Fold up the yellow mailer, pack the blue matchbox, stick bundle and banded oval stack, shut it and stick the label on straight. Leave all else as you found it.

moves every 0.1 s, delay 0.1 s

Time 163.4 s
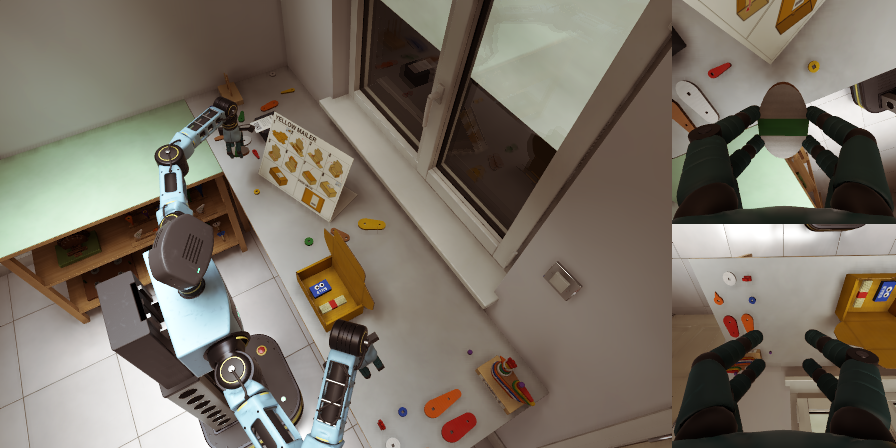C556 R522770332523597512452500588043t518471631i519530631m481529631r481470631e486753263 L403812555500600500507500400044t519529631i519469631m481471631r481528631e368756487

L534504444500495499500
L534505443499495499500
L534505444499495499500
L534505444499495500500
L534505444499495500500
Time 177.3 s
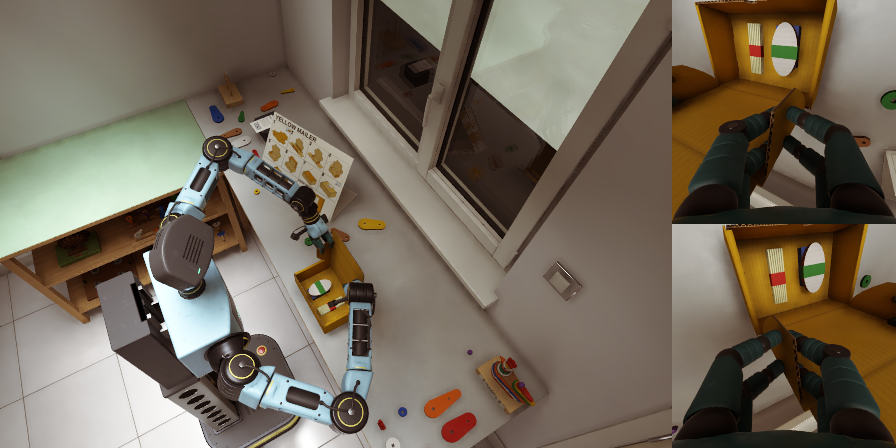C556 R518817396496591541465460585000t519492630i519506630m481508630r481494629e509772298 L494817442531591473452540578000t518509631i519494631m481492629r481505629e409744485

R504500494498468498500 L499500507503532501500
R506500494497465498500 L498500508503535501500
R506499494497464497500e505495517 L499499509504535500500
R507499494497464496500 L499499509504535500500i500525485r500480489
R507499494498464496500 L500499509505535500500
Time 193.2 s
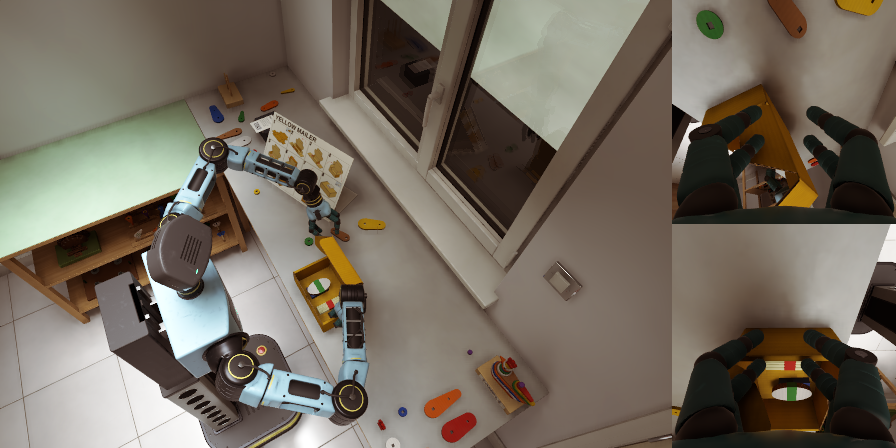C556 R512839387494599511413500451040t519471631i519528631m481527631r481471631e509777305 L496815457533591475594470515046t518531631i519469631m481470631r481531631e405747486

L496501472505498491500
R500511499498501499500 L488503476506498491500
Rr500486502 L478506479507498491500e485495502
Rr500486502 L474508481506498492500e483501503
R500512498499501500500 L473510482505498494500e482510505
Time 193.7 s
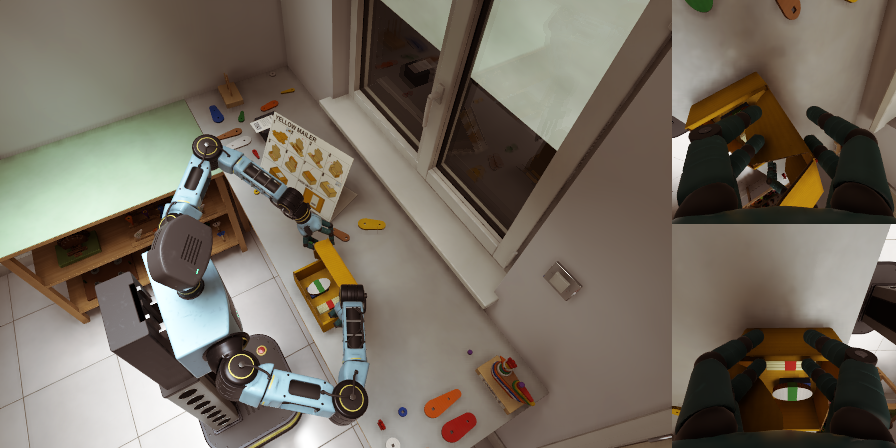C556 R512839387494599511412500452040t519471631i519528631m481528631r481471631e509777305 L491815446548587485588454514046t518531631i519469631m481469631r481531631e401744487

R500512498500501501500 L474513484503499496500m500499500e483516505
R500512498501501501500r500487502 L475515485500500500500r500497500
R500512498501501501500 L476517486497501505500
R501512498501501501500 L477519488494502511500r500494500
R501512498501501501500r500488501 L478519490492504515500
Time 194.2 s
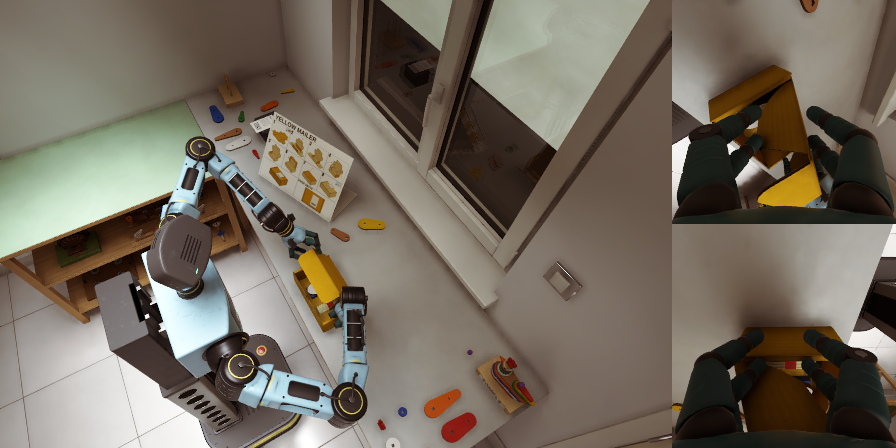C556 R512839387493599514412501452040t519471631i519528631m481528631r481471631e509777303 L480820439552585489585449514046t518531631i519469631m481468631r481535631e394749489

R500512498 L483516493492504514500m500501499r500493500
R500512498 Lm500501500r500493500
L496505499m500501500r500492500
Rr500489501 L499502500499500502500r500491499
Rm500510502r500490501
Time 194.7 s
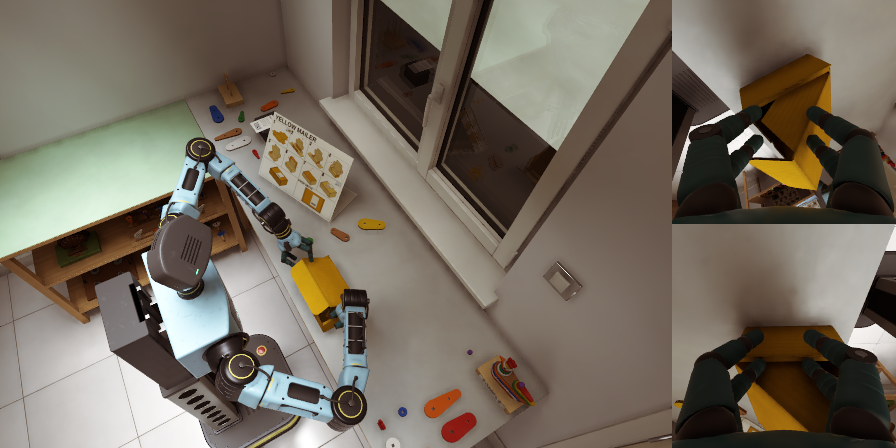C556 R512839386491598517412500453040t519471631i519528631m481529631r481470631e508777302 L473826436538590479592464514046t518531631i519469631m481468631r481534632e394750489

Lr500491499
Lr500491499
Rr500491501 L500500501499500507500t500504500i500496500m500496500r500495499
L499497502495500517500r500496499
Rm500509502 L499494501493499526500
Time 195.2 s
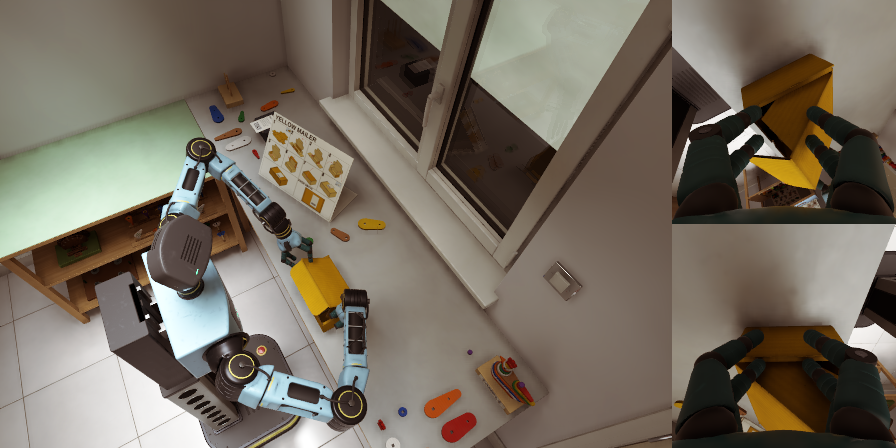C556 R512839386491598517412500453040t519471631i519528631m481529631r481470631e508777302 L473826436536591478593467515047t518532631i519469631m481468631r481533631e394750489

Rr500492501 L500492499492497530500r500496499
L500491496495493530500e541487488
Rr500493501 L500491493500488528500r500496500e540486486
L500492492507484522500
Rr500493502 L500495490514481514500
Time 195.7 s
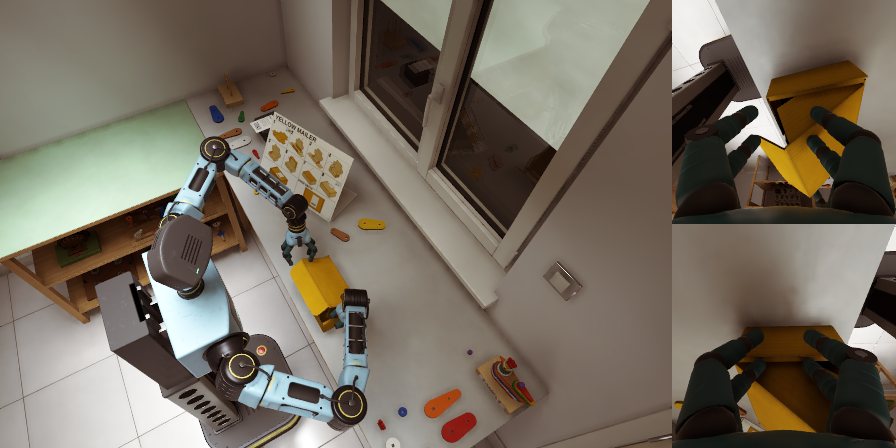C556 R512839386491598516412500453040t519471631i519528631m481529631r481471631e508777302 L471823435498596471597509524053t518535631i519465631m481465631r481535631e409745485

Rm500508503 L499499492518483504500
L499503494518489495500
Rm500507503 L500506497517495488500
Rm500507502r500494501 L500508498515498485500
L501509500514499483500r500498500
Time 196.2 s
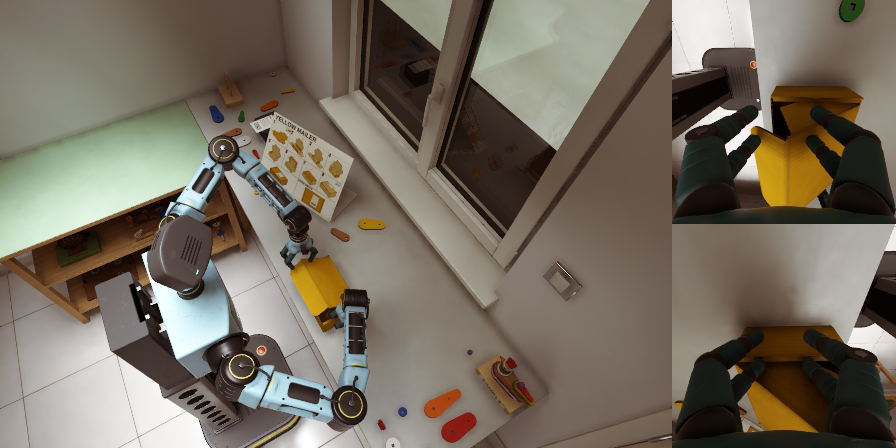C556 R512839386491598517412500453040t519471631i519528631m481529631r481470631e508777302 L471822433498600494588505547053t518535631i519465631m481465631r481533631e417737479

Rr500495502 L504512502513500483500
R500512499499500499500r500496502 L507515503510500485500e506505499
R500512499500500500500r500496502 L510519504507501489500r500501500e508513501
R500512498503500502500m500507502r500496501 L508521504505500491500r500502500e507519503
R500512497507501505500 L504521502505500492500r500502500e505522505
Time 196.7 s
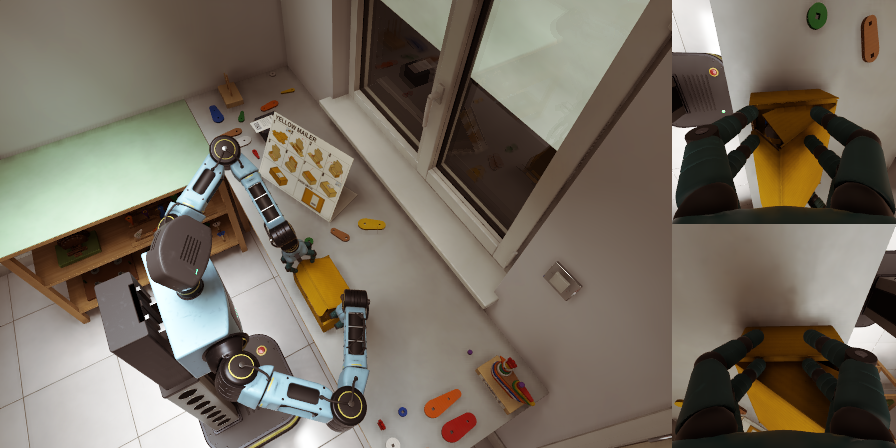C556 R512839386491598518412500453040t519471631i519528631m481529631r481471632e508777301 L474827434521597512586476546053t518535631i519465631m481464631r481532631e419736478

R500510496508500505500m500506502r500496501 L499519499503500493500m500502500r500502500e503522504
R500508496506500503500 L495517497501500497500m500503500e503517502
R501503496502500501500r500497501 L494515497498500504500m500504500r500501500
R502498495m500506501r500498500 L494510498494500512500m500505500
R503492493498500499500 L496508499491500517500r500499501
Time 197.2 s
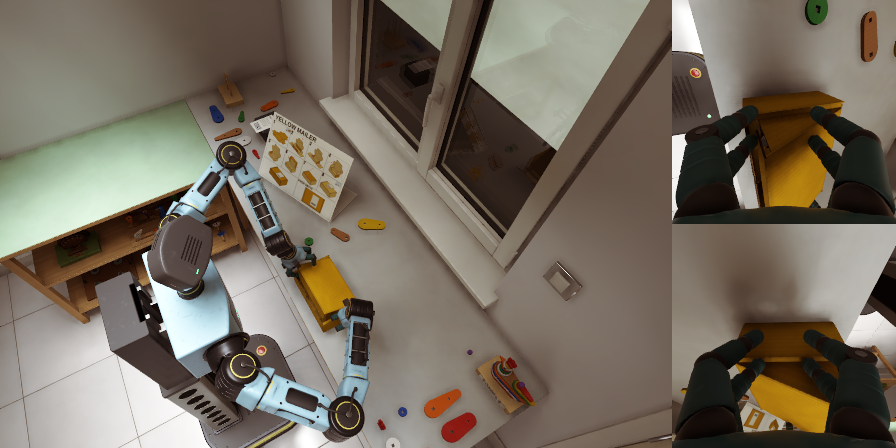C556 R512840386485595528412500453040t519471631i519528631m481529632r481469632e506778296 L473835433528595515584469545053t518535631i519465631m481462631r481536630e421744479

R504487490497500498500m500502500r500502499 L497507499490500519500m500506500r500498501
R504486489497500498500m500496499r500503499 L498509499490500518500m500506500
R503491492m500495498r500503499 L498512499491500516500r500496501
R502496496m500495499 L499512499493500511500m500505500
L499508499496500507500m500502500r500494500
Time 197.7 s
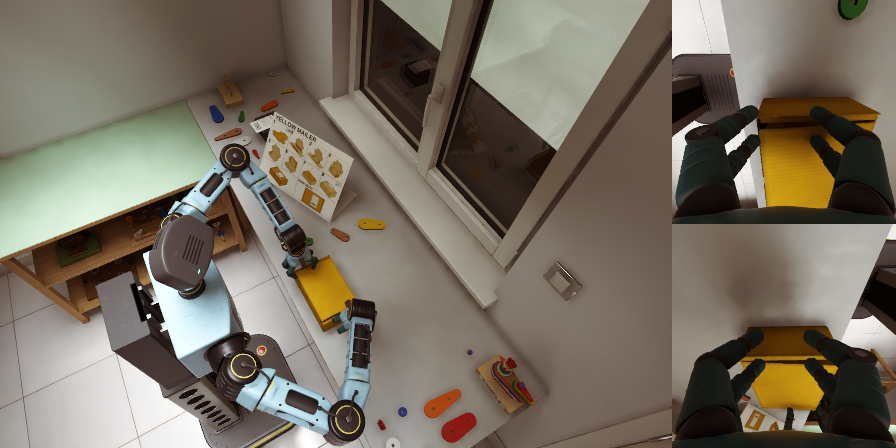C556 R514836382487596525412500453040t519471631i519528631m481531632r481470631e506776293 L472839433503600502588497547053t518535631i519465631m481466631r481539631e423747479

Rr500501500 Lm500499500r500493500
Lm500497500
Lr500492501
Lr500492501
Lr500491501
hold
Lr500490501
hold
Lr500490501
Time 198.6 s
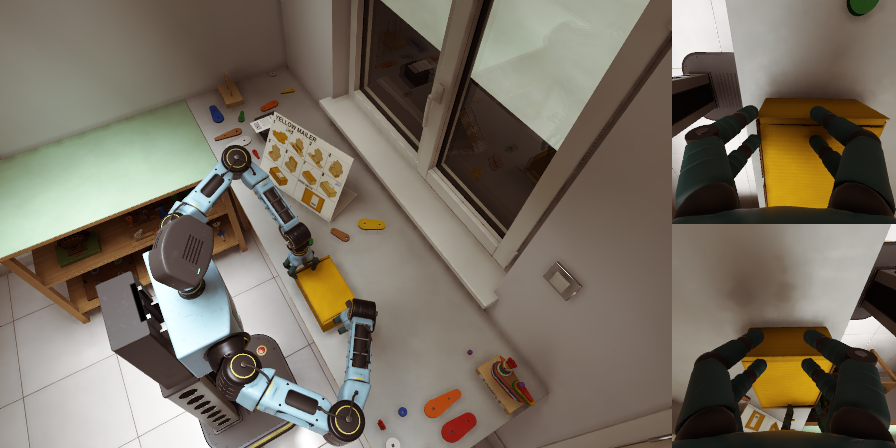C556 R515836381487596525412500453040t519471631i519528631m481528631r481472631e506776293 L472839433500600499588501548053t518535631i519465631m481465631r481537631e423748479

Lr500489501
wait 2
R500488500 L497485498t500488500i500512500m500511500r500486500
R500477500 L497467498r500487500
R499478499 L498465499t500496500i500504500m500504500r500497499
R498488499 Lt500494498i500511497m500511497r500489497
Lt500498500i500503500m500503500r500497500
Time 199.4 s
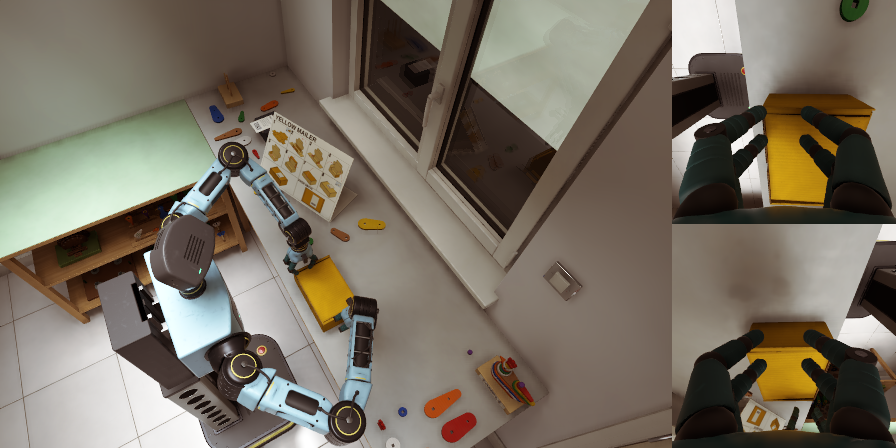C556 R515830381487596525412500453040t519471631i519528631m481528631r481472631e507774293 L472831432498600499588503547035t518525631i519474631m481474631r481526632e421744479

Lt500494499i500509498m500509498r500490498
Lt500490498i500515496m500515496r500485496
L499499500t500501501i500498501m500498501r500502501
hold
R498500500 L498499500
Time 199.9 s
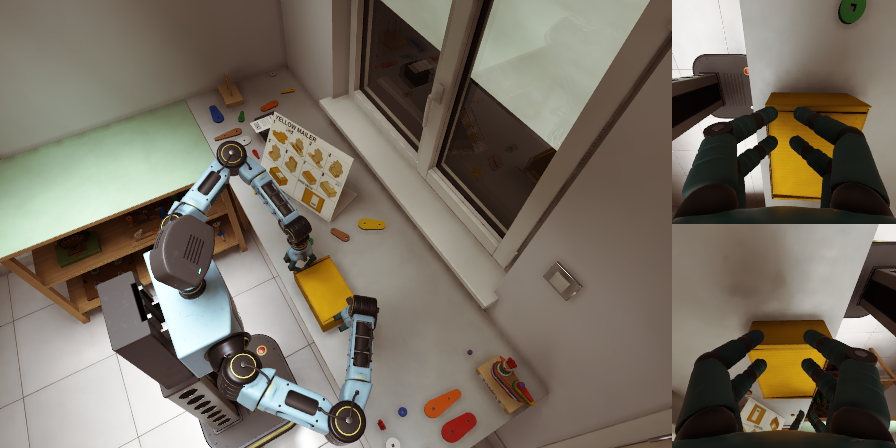C556 R515829381486596525412500453040t519471631i519528631m481528631r481472631e507774293 L472830432497600498588504547015t518517629i519486629m481486629r481514629e421744479

R498500500 L497499500m500496501r500505501
Lr500502500
L498499500
hold
hold
hold
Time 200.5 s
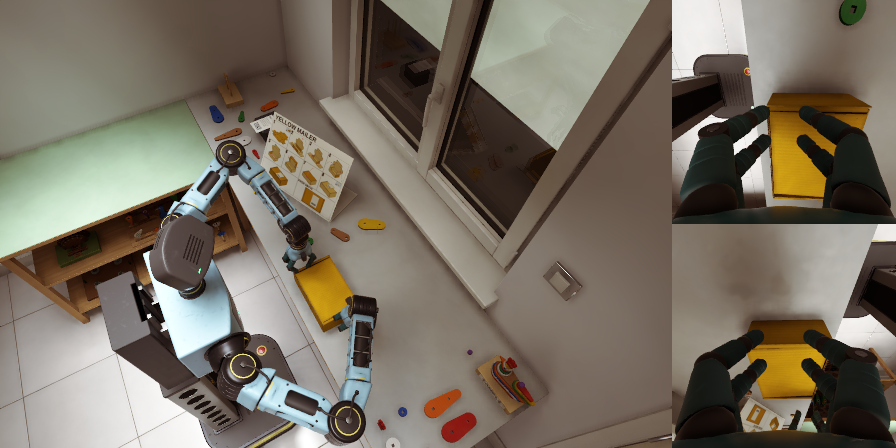C556 R515829381486596525412500453040t519471631i519528631m481528631r481472631e507774293 L471829432497600498588504547029t518523631i519477631m481477631r481523631e420744480

B499503500
B498511500
B496523500
R497498503499500499500 B495534500
R496498504 B493543500
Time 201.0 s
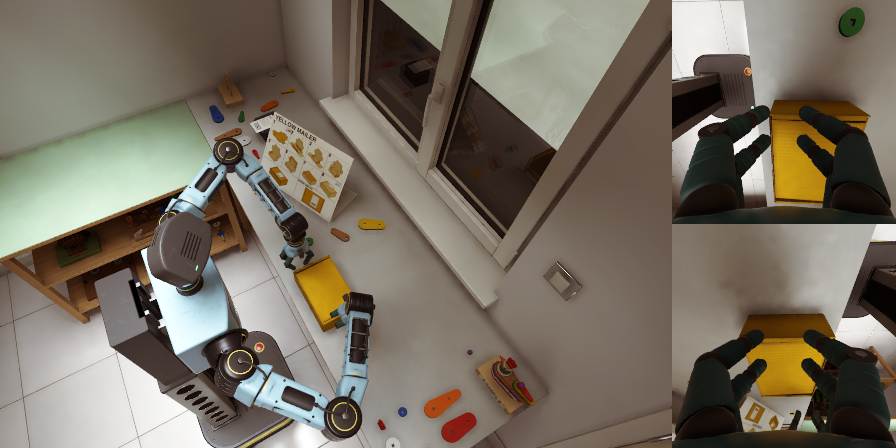C556 R511830386486596525412500453040t519471631i519528631m481528631r481472631e504774296 L467829437496600499588504547030t518523631i519477631m481477631r481523631e417744484

B491552499
B490558499
B490563499
B489565500
B489566500
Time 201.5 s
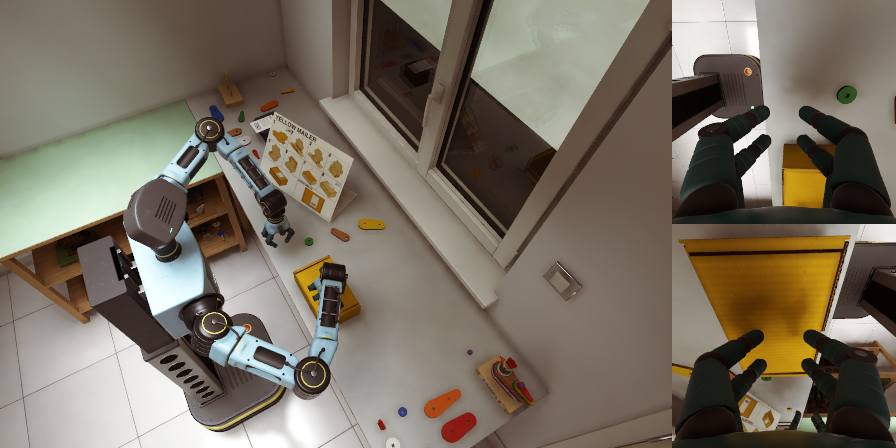C556 R492829410487596524412500453040t519471631i519528631m481528631r481472631e486774319 L448829462497600499588504547030t518523631i519477631m481477631r481523631e400744506

B490564500
B490560499
B491554499
B492547500
B494538500
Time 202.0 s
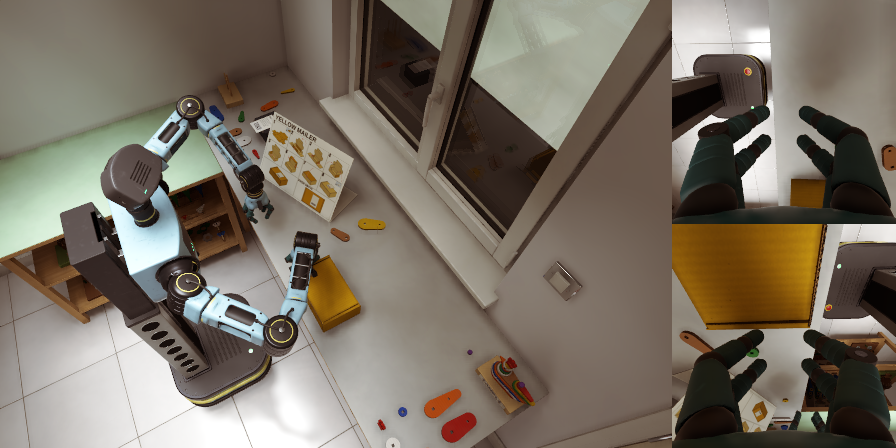C556 R471829437487596524412500453040t519471631i519528631m481528631r481472631e465774346 L428829488497600498588504547030t518523631i519477631m481477631r481523631e379744533

B495527500
B497516500
hold
hold
hold
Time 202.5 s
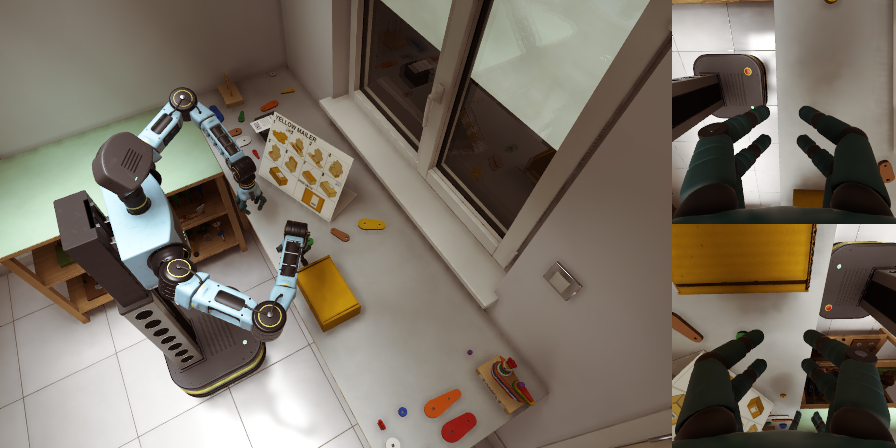C556 R465829445487596524412500453040t519471631i519528631m481528631r481472631e457774356 L422829496497600498588504547030t518523631i519477631m481477631r481523631e371744543

hold
hold
hold
hold
hold
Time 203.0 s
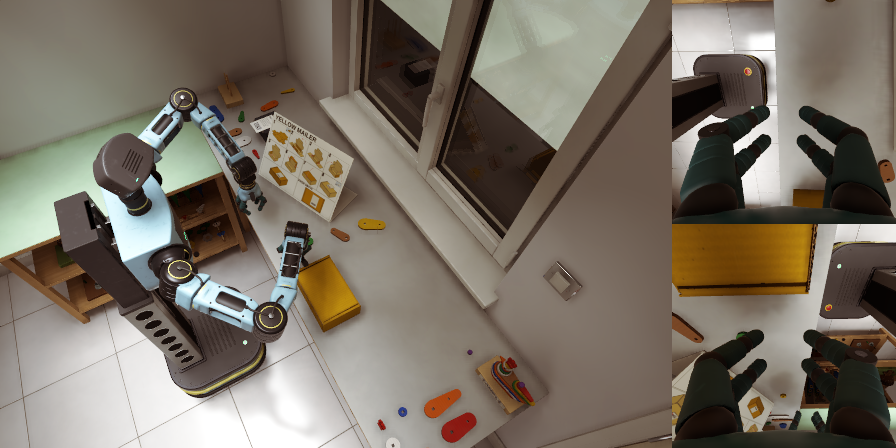C556 R465829444487596524412500453040t519471631i519528631m481528631r481472631e457774356 L422829496497600498588504547030t518523631i519477631m481477631r481523631e371744543

L492498520502500496500
L484497542505499492500
L479496557506499489500
L477496560507499488500e432515521
L478497560507499488500e429526516
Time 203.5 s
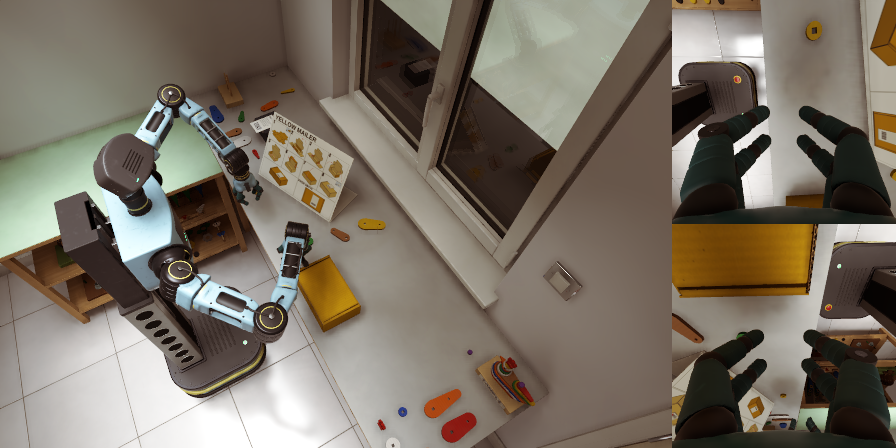C556 R465829444487596524412500453040t519471631i519528631m481528631r481472631e457774356 L418829507505600502588495547030t518523631i519477631m481477631r481523631e359744548

L478497560508499489500e429527509
L479496560508499489500
L479496560508499489500
L479496560508499488500
L478497560508499488500
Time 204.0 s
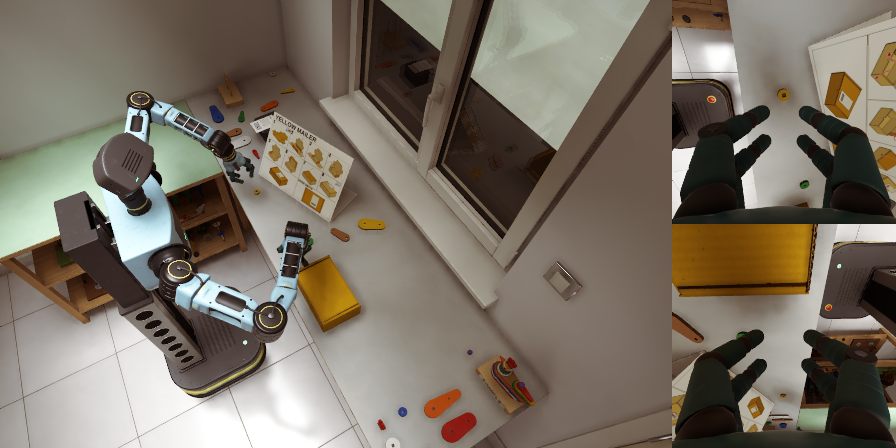C556 R465829444487596524412500453040t519471631i519528631m481528631r481472631e457774356 L409827537524596513584472547030t518523631i519477631m481477631r481523631e327754552

L478497560508499488500
L478497560508498489500
L480497561508498489500
L481497561507499489500
L485498561507499489500
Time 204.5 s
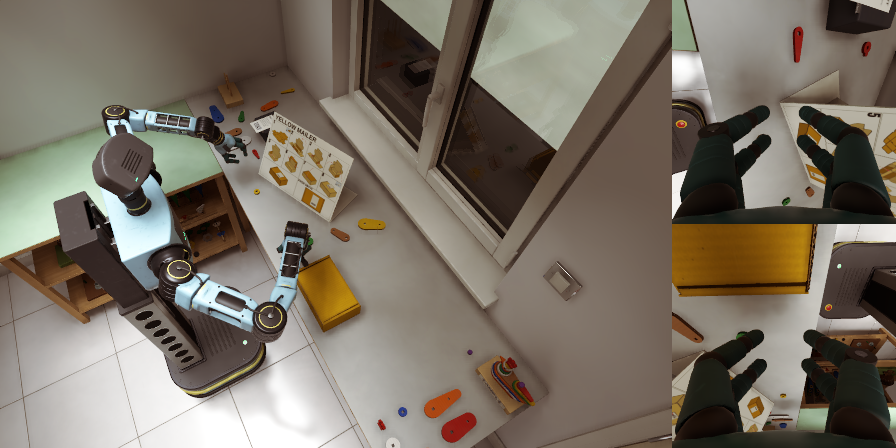C556 R465829444487596524412500453040t519471631i519528631m481528631r481472631e457774356 L400826565541588523576453544030t518523631i519477631m481477631r481523631e304763544

L490500561507499490500
L496502561506499492500
L501503561505499493500
L506504562505499493500
L509506562504499494500
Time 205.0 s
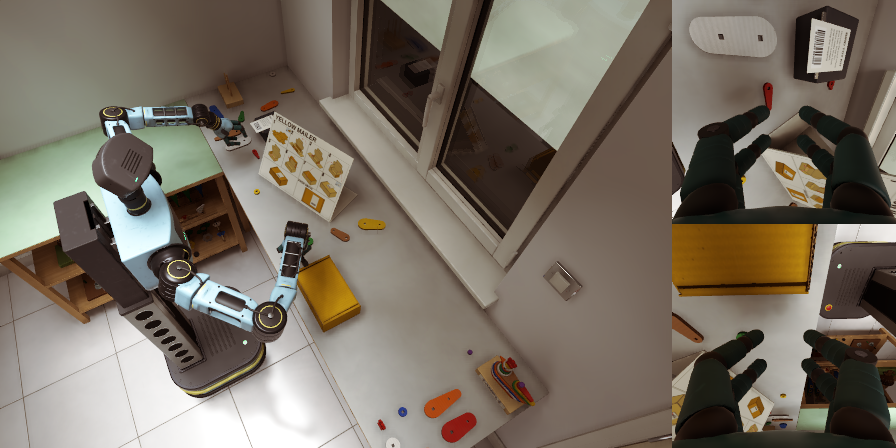C556 R465829445487596524412500453040t519471631i519528631m481528631r481472631e457774356 L398826592552580530569440541030t518523631i519477631m481477631r481523631e302763542

L512507561504499494500
L513506558504499495500
L509503540504498496500
L504500520
L501498505502499499500
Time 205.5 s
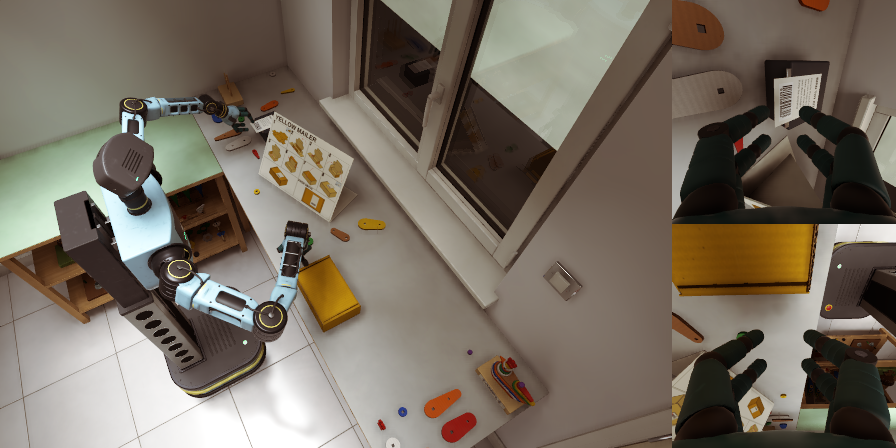C556 R465829445487596524412500453040t519471631i519528631m481528631r481472631e457774356 L403830616557575533564434539030t518523631i519477631m481477631r481523631e318760550

hold
hold
L498510500
L496521501500501500500
L496526503
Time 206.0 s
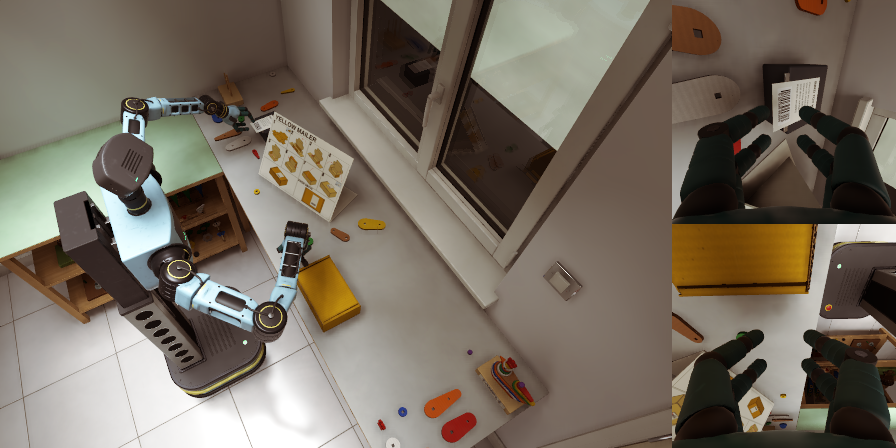C556 R465829444487596524412500453040t519471631i519528631m481528631r481472631e457774356 L403831617557574534563433539030t518523631i519477631m481477631r481523631e319760550

L498523503
L503516505
L507510505
L507504504
hold
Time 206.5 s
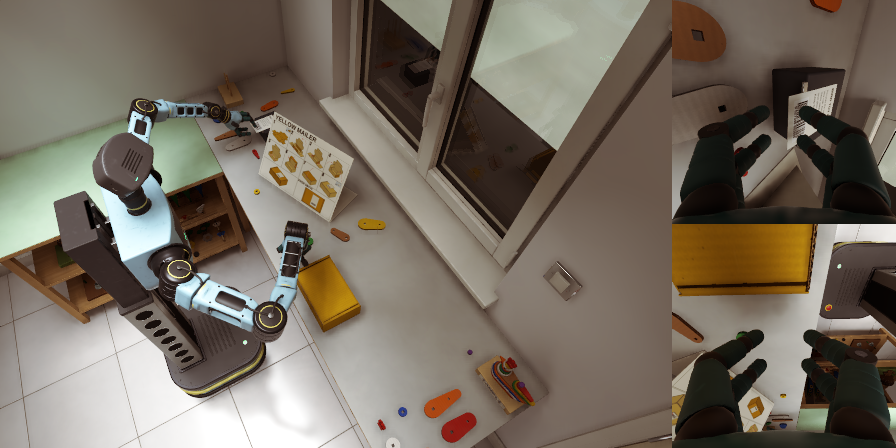C556 R465829445487596524412500453040t519471631i519528631m481528631r481472631e457774356 L404840619558574534564433538030t518523631i519477631m481477631r481523631e325762552

hold
hold
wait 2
L501499498
L501499497
hold
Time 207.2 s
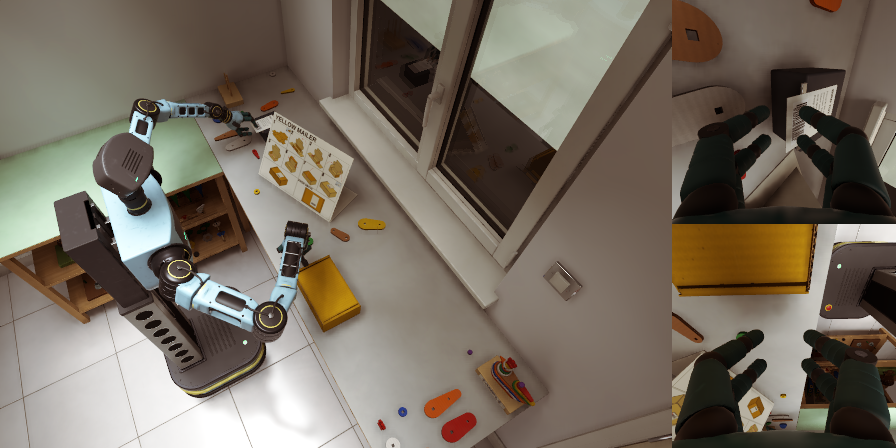C556 R465829445487596524412500453040t519471631i519528631m481528631r481472631e457774356 L405840620558574534564433538030t518523631i519477631m481477631r481523631e327762552

hold
hold
L503498500t500494500i500505500m500505500r500495500
L507499500
L509499500500501500500t500494500i500505500m500505500r500495500
L510499500t500494500i500505500m500505500r500495500
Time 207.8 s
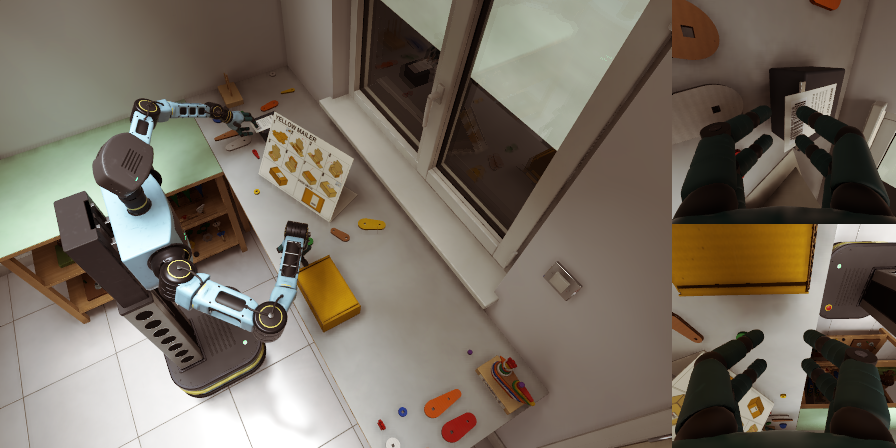C556 R465829445487596524412500453040t519471631i519528631m481528631r481472631e457774356 L406840620558574534564433538023t518519631i519480631m481480631r481520631e328763552

Lt500494500i500505500m500505500r500495500
Lt500494500i500505500m500505500r500495500
Lt500494500i500505500m500505500r500495500
Lt500494500i500505500m500505500r500495500
Lt500494500i500505500m500505500r500495500
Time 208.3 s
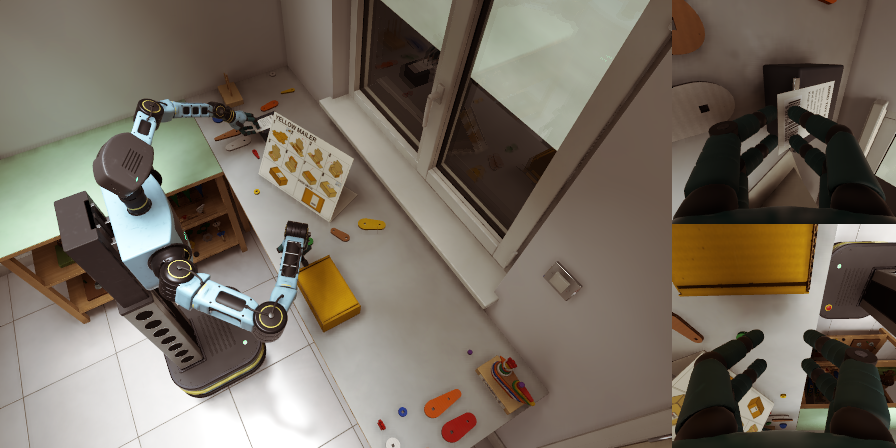C556 R465829445487596524412500453040t519471631i519528631m481528631r481472631e457774356 L409840620558574533564433538007t518510631i519487631m481487631r481513631e330763552

Lt500499500i500506500m500505500r500495500
Lt500497499i500503499m500503499r500498499
Lt500492496i500510495m500510495r500492496
Lt500487494i500516492m500516492r500486493
Lt500485492i500520490m500520490r500482491
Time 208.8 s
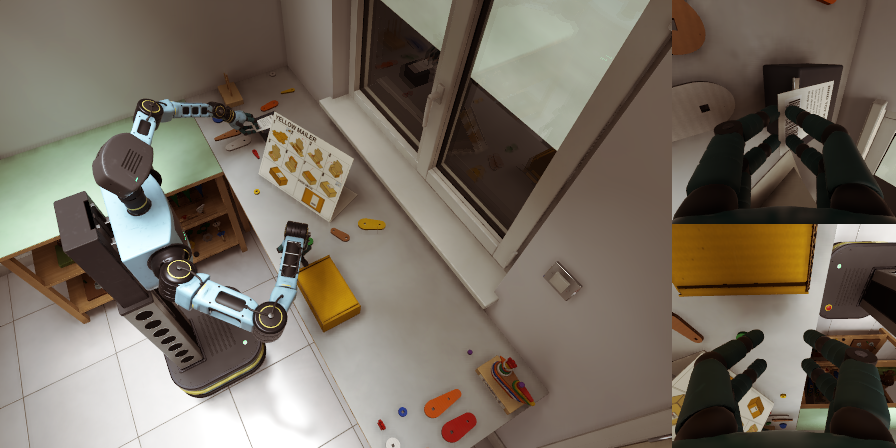C556 R465829444487596524412500453040t519471631i519528631m481528631r481472631e457774356 L409840620558574533564433537003t518508632i519489632m481490631r481509631e330763552

Li500518491m500518491r500484492
Lt500486493i500516492r500486493
hold
L500501498
L500495499
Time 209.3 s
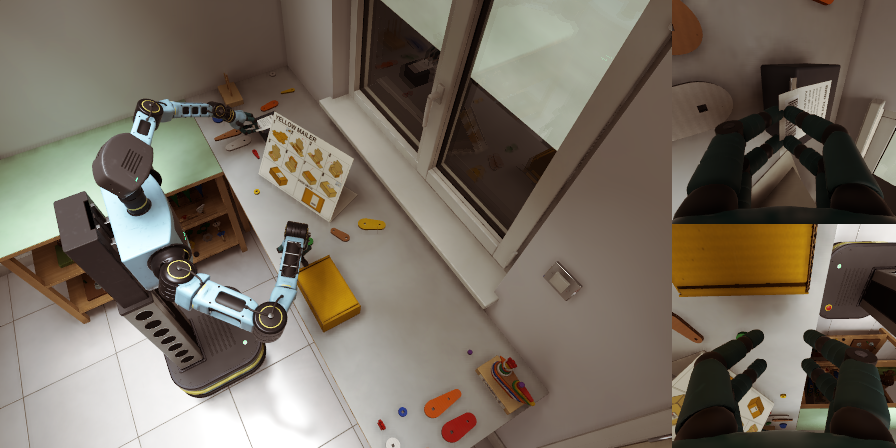C556 R465829444487596524412500453040t519471631i519528631m481528631r481472631e457774356 L409840620559574534564432537000t518507631i519492630m481492630r481506630e330763552

L501488499
L501482499
L500476499
L499470498
L499465498m500513493r500486493
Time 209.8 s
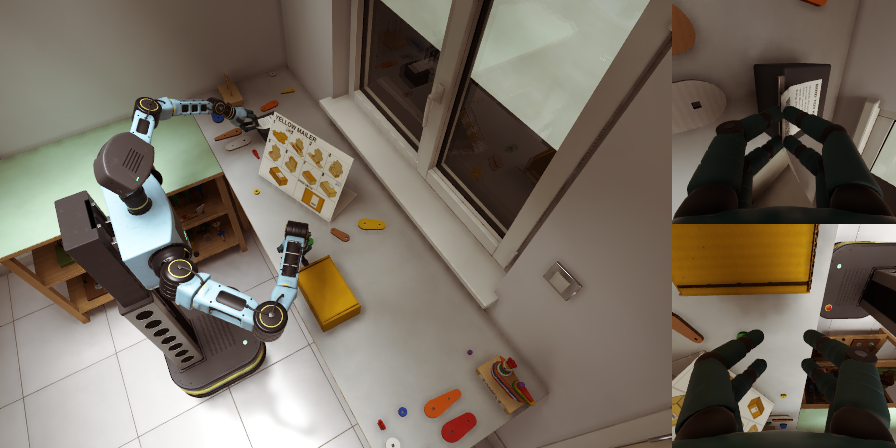C556 R465829445487596524412500453040t519471631i519528631m481528631r481472631e457774356 L410835621558574533564433537000t518505630i519494630m481495629r481506630e328761552

L499464498
L498464498
L497463497
L497464497
L497475497
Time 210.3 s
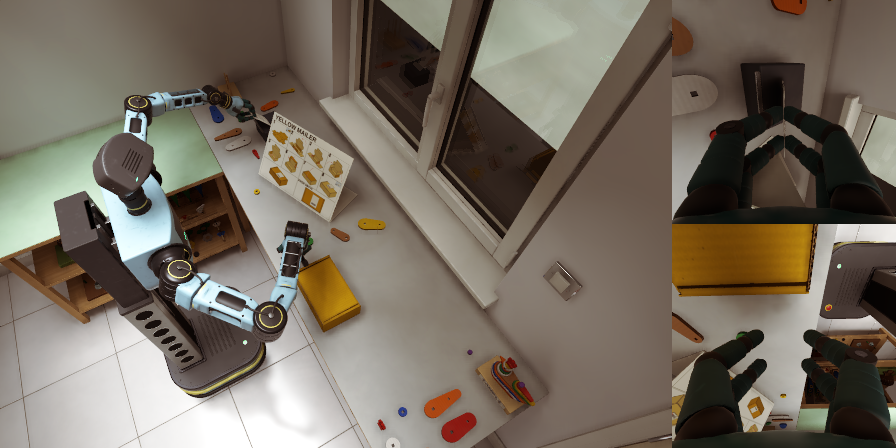C556 R465829445487596524412500453040t519471631i519528631m481528631r481472631e457774356 L409819620558574533564433537000t518505630i519494630m481495629r481506630e322758551

L498488498
hold
hold
hold
L486497485
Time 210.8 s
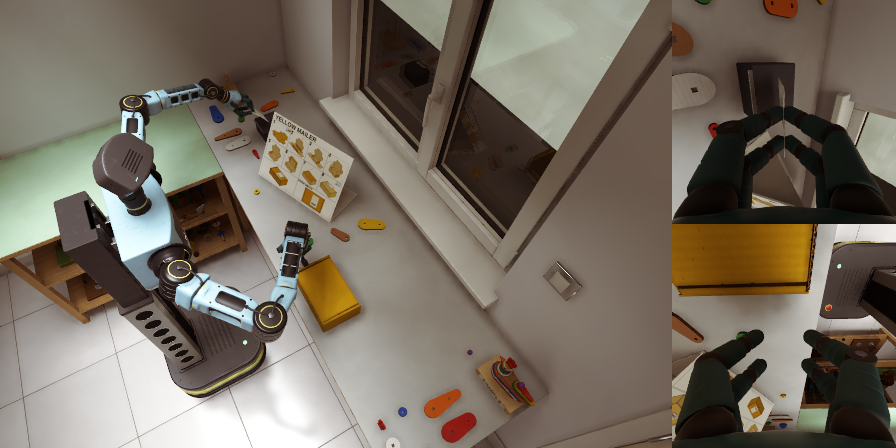C556 R465829445487596524412500453040t519471631i519528631m481528631r481472631e457774356 L408813620558574533564433538000t518505630i519494630m481495629r481506630e320757550

L471496471500501500500
L460495461
L457496458
L458496458500502500500e452520468
L459497459e456519465
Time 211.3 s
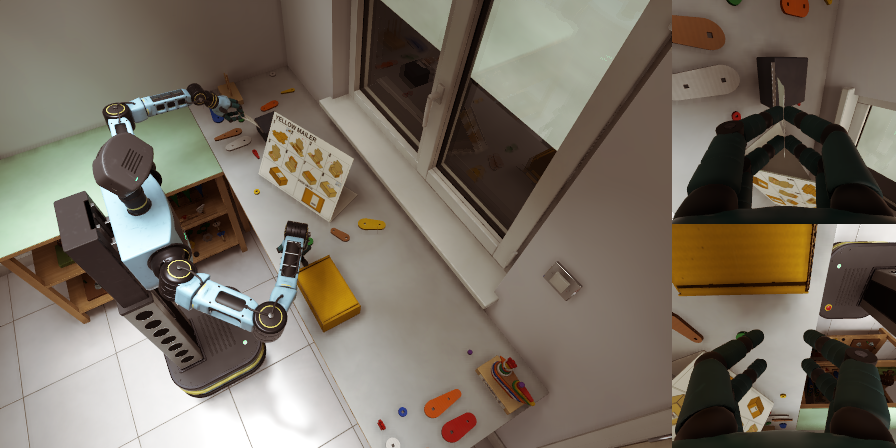C556 R465829444487596524412500453040t519471631i519528631m481528631r481472631e457774356 L396812609558574534564433537000t518505630i519494630m481495629r481506630e304762543

L460497459e460519462
L461497461499502500500
L473497472
Li500513493m500512494r500485492
hold
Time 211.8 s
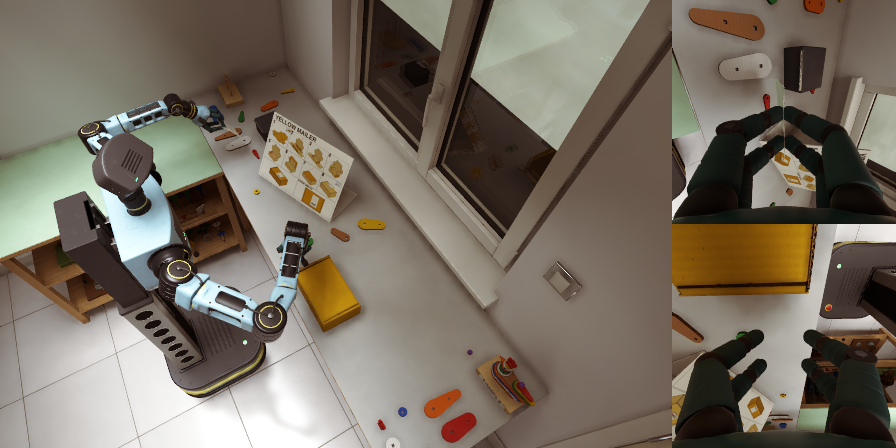C556 R465829444487596524412500453040t519471631i519528631m481528631r481472631e457774356 L379810592559574533565433536000t518505630i519494630m481495629r481506630e286769527

hold
L499500499
hold
B500494500
B500484500
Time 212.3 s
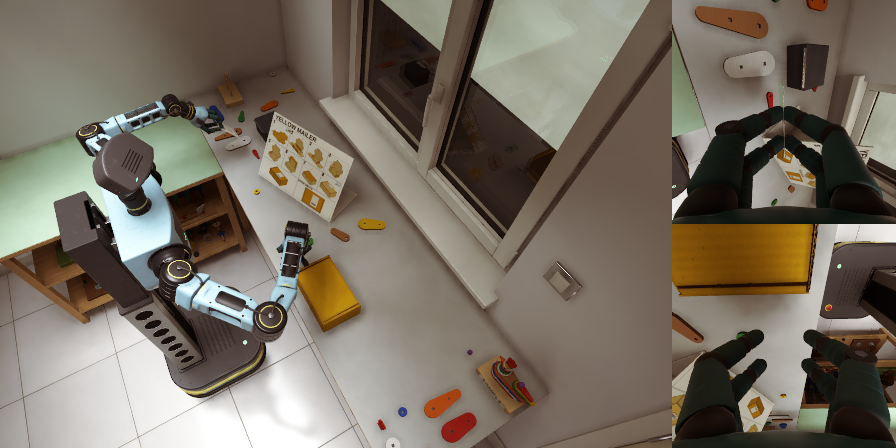C556 R465829445487596524412500453040t519471631i519528631m481528631r481472631e457774356 L378811591559574532565433536000t518505630i519494630m481495629r481506630e285769526

B499472500
B499461499
B499452499
B499444499
B498439500
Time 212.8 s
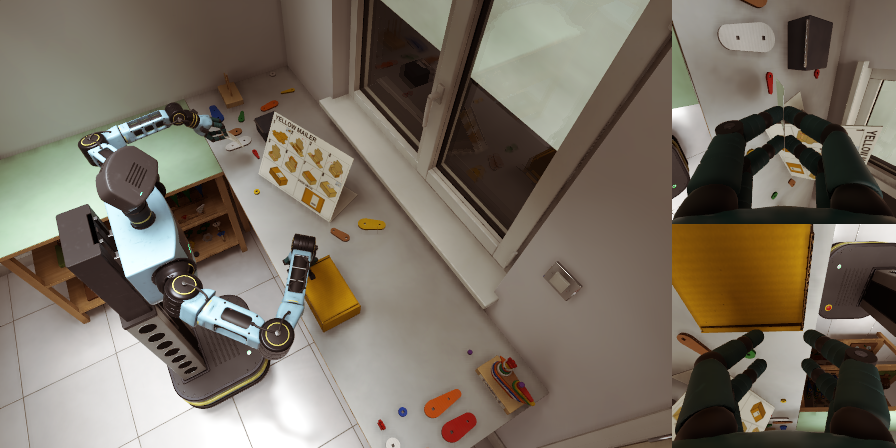C556 R473829429487596524412500453040t519471631i519528631m481528631r481472631e464774341 L386811577559574531565433535000t518505630i519494630m481495629r481506630e293769512

B498435500
B498434499
B499435499
B499438499
B499442499
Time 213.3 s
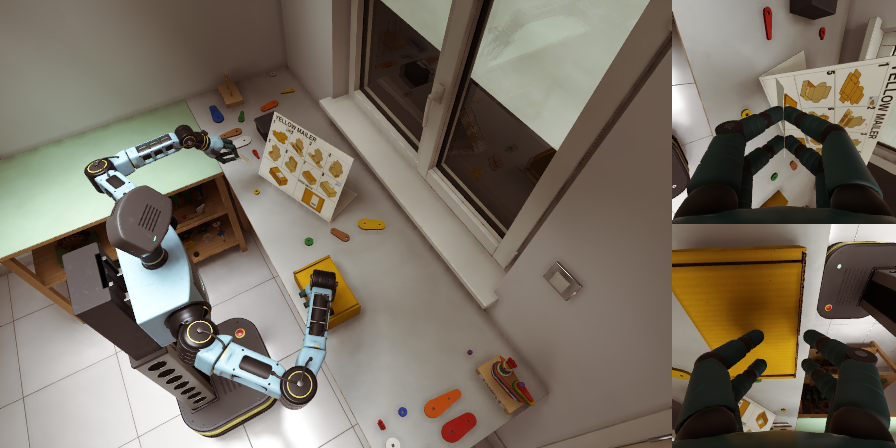C556 R488829398487596524411500453040t519471631i519528631m481528631r481472631e480774310 L402810545559574531565433535000t518505630i519494630m481495629r481506630e309769481

B498449500
B499458500
L498500501500500500500 B499469500
B499480499
B500491500
